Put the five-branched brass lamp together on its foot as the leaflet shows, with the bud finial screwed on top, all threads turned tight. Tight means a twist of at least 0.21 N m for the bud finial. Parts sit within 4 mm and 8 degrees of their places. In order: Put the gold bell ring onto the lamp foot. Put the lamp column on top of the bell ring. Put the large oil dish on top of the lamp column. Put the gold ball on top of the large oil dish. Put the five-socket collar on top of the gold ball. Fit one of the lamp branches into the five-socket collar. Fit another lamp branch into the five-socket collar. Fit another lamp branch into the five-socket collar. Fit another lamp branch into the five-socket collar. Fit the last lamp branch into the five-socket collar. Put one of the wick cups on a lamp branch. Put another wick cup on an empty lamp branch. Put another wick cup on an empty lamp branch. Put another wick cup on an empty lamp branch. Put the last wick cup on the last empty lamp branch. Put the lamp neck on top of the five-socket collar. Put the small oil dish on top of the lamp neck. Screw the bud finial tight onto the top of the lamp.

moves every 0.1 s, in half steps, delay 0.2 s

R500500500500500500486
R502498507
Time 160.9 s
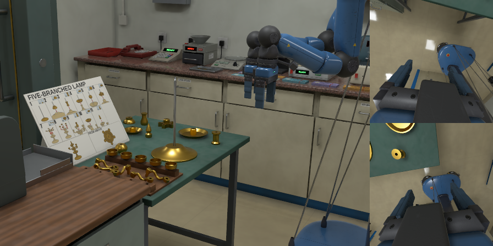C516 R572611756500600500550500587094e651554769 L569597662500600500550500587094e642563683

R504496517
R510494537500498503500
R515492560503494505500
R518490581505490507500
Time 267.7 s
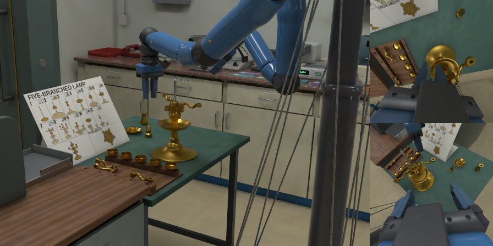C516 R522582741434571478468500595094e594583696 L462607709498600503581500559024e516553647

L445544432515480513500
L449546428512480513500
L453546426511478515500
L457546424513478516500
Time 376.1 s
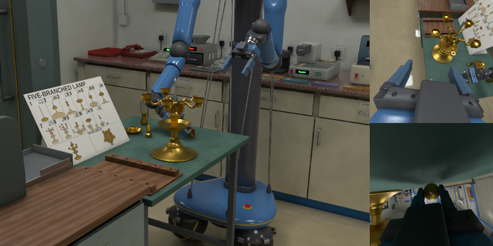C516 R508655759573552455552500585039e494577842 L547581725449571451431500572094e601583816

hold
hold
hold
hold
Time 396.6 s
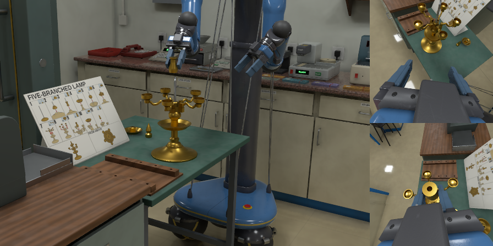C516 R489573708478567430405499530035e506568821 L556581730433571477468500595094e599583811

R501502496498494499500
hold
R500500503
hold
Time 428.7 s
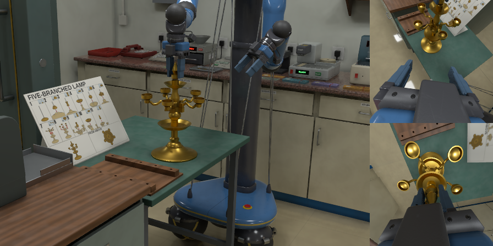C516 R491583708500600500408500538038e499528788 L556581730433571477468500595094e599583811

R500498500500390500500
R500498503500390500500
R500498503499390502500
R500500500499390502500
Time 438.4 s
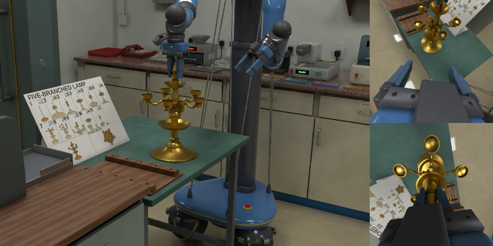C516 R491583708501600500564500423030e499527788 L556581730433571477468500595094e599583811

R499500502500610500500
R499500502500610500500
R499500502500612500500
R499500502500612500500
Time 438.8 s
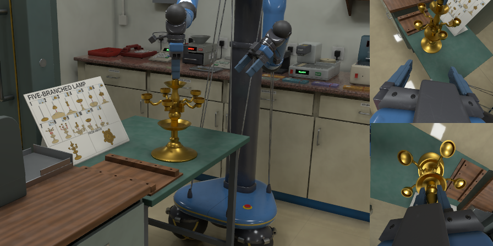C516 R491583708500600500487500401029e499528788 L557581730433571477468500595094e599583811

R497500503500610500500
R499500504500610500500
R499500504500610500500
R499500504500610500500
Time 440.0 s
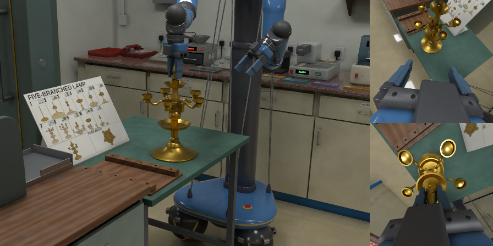C516 R490583708500600500453500588029e499527788 L556581730433571477468500595094e599583811

R502500504500610500500
R502500504500610500500
R502500504498610499500
R503500503498610499500
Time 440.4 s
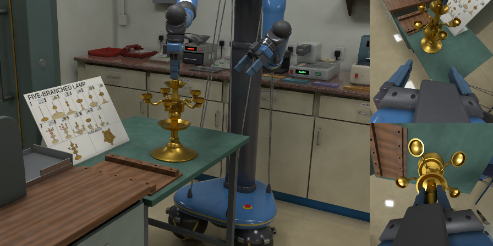C516 R490583708499600500534500594029e499527787 L556581730433571477468500595094e599583811

R503500503500610500500
R503500503500606500500
R502500501501588498500
R502500501501564498500
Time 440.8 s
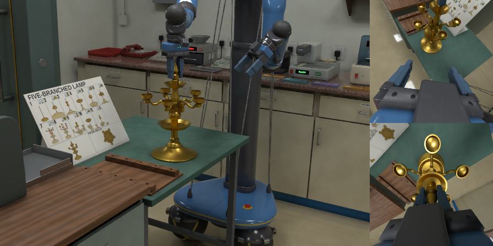C516 R490583708500600500592500539029e499528788 L556581730433571477468500595094e599583811

R502500501500534500500
hold
hold
hold
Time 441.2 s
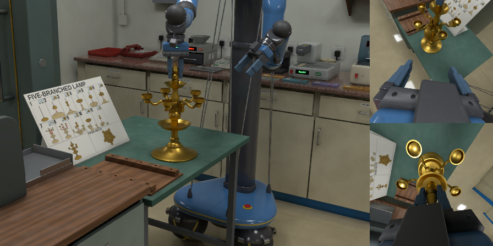C516 R490583708500600500600500509029e499527788 L556581730433571477468500595094e599583811

hold
R502498501500498500510
R502498501500494500508
R502498501500476500500
R502498501500454500500
R500500500500426500500
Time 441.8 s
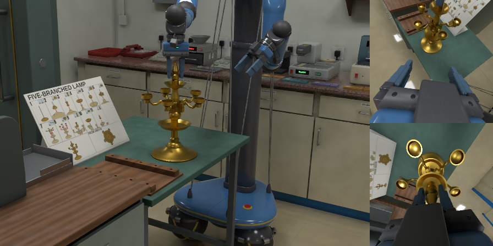C516 R491583708500600500598500518037e499528788 L556581730433571477468500595094e599583811

R500500500500402500500
R500500500500392500500
R499500502500390500500
R499498502500390500500
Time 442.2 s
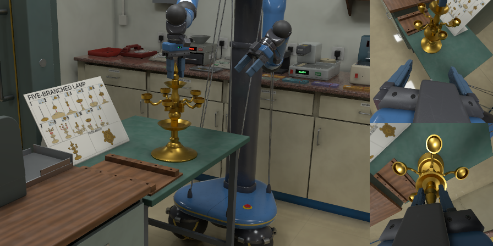C516 R491583708500600500565500576037e500528788 L556581730433571477468500595094e599583811

R500498500500390500500
R500500500500390500500
R500500500500390500500
R500500500500390500500
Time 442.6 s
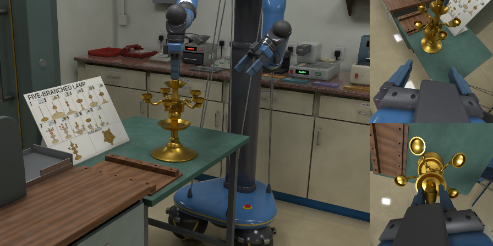C516 R491583708500600500488500599037e500528788 L556581730433571477468500595094e599583811

R500498500500390500500
R500498500500390500500
R500500500500388500500
R499500502500390500500
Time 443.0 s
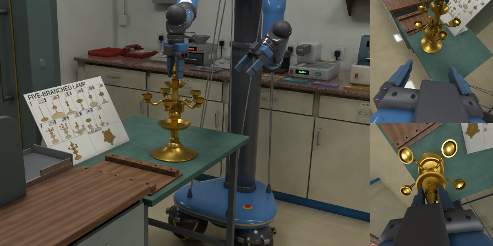C516 R491583708500600500418500557037e499528788 L556581730433571477468500595094e599583811

R499498502500390500500
R500500500500390500500
R500500500500390500500
R502498501500390500500
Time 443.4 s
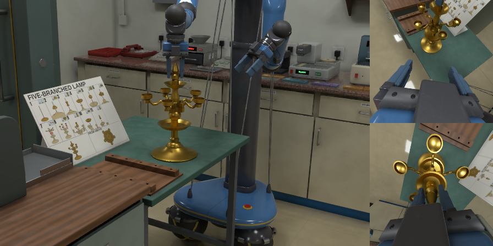C516 R490583708500600500403500477037e499528788 L556581730433571477468500595094e599583811

R502498501499390502500
R500500500499390502500
R500500500502390501500
R500498500500390500500
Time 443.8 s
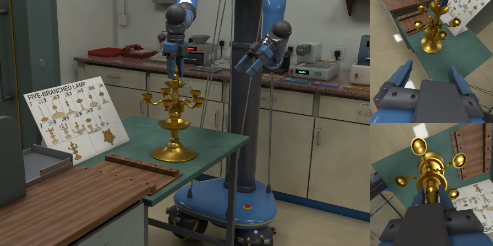C516 R491583708500600499452500412037e499529788 L556581730433571477468500595094e599583811

R500500500500390500500
R499500502500390500500
R500498500500390500500
R502500501499390502500
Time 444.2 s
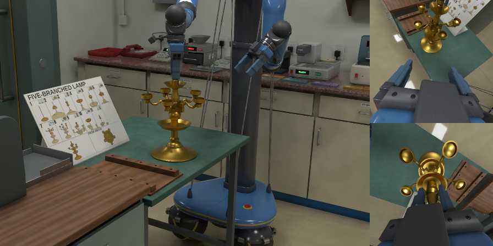C516 R490583708500600500533500406037e499528788 L556581730433571477468500595094e599583811

R502500501499394502500
R500500500500414500500
R500498500500438500500
R500498500500466500500
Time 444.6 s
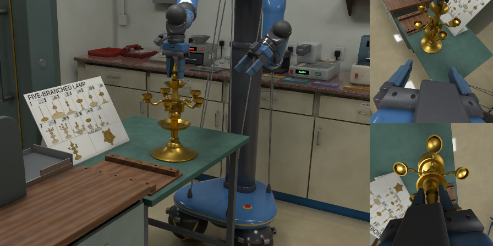C516 R491583708500600500589500454037e499528788 L556581730433571477468500595094e599583811

hold
hold
hold
R500500500500502500488
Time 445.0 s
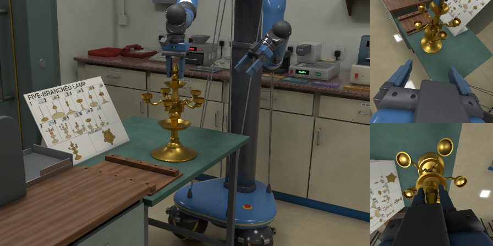C516 R491583708500600500595500468037e499528788 L556581730433571477468500595094e599583811

R500500500500506500500
R500500500500524500500
R500500500500546500500
R500498500500574500500
R500498500500598500500
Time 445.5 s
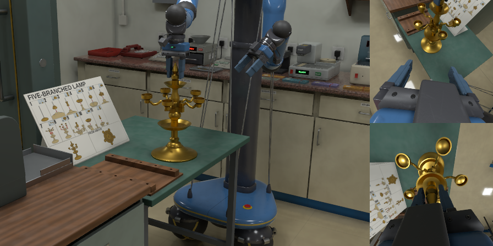C516 R491583708500600500590500456031e499528788 L556581730433571477468500595094e599583811

R500498500500608500500
R499498502500610500495
R499498502500610500500
R499498502500610500500
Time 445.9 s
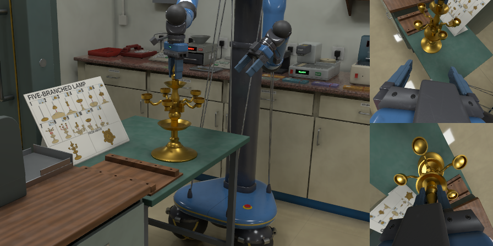C516 R491583708500600500538500407030e499527787 L556581730433571477468500595094e599583811

R499498502500612500500
R499498502500612500500
R499498502500610500500
R497498503500610500500
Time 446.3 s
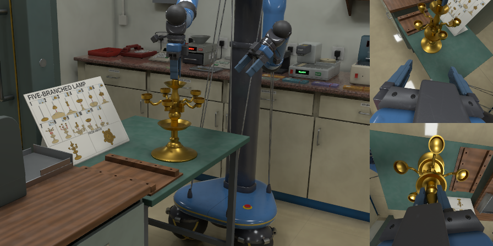C516 R491583708500600500456500410030e499527787 L557581730433571477468500595094e599583811

R497498503500610500500
R497498503500610500500
R499498504500610500500
R499498504500610500500
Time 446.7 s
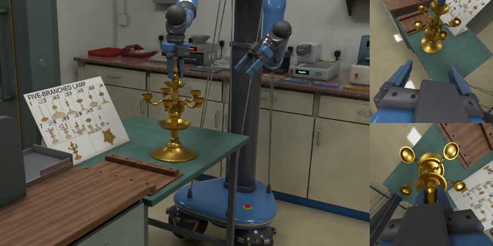C516 R490583708500600500404500472030e499527787 L557581730433571477468500595094e599583811

R499498504500612500500
R499498504500610500500
R499498504500610500500
R500498506501610498500
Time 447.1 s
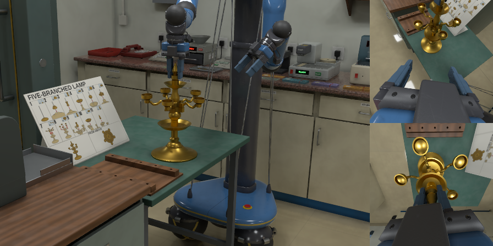C516 R490583708500600500415500553030e499528788 L556581730433571477468500595094e599583811

R500498506501610498500
R500498506500610500500
R502498504500610500500
R502498504500612500500
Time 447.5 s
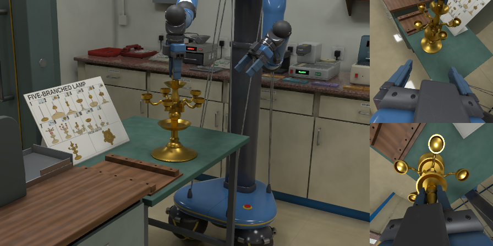C516 R490584708500600500482500598030e499528788 L556581730433571477468500595094e599583811

R502498504500610500500
R502498504500610500500
R502498504500610500500
R500498503500608500500
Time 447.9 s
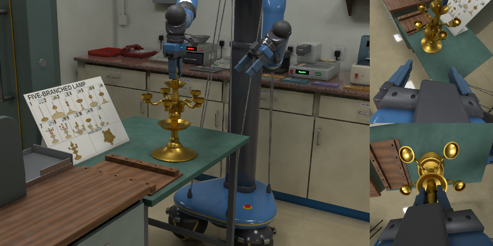C516 R490584708500600500562500579030e499528788 L556581730433571477468500595094e599583811

R502498501500588500500
R502498501500562500500
R502498501500532500500
hold
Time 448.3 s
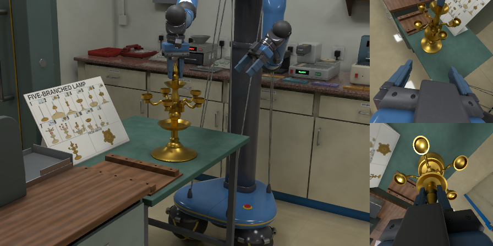C516 R490584708500600500598500519030e499528788 L556581730433571477468500595094e599583811

R500498503500502500500
hold
hold
R502498501500498500510
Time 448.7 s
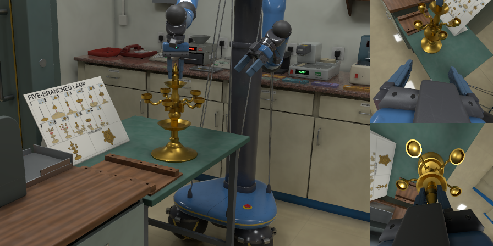C516 R490584708500600500600500509030e499528788 L556581730433571477468500595094e599583811

R502498501500494500508
R502498501500476500500
R502498501500454500500
R500500500500426500500
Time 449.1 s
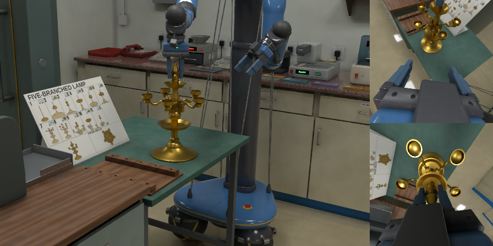C516 R491583708500600500598500517038e499528788 L556581730433571477468500595094e599583811

R500500500500402500500
R499500502500392500500
R499500502500392500500
R500500500500392500500
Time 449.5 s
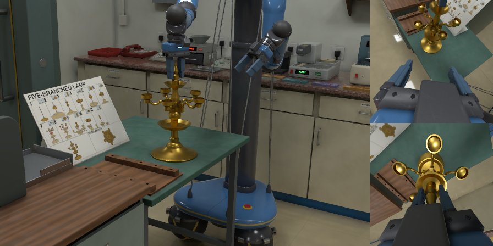C516 R491584708500600500566500575038e500528788 L556581730433571477468500595094e599583811

R500498500500392500500
R500498500500392500500
R500500500500390500500
R500500500500390500500
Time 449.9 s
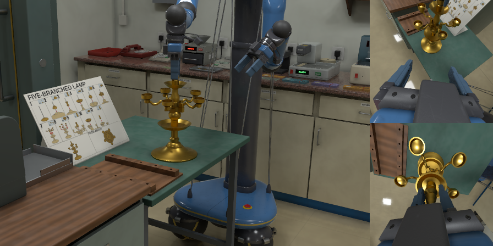C516 R490583708500600500490500599038e499528788 L556581730433571477468500595094e599583811

R500500503500392500500
R500498503500392500500
R500498500500390500500
R500498500500390500500
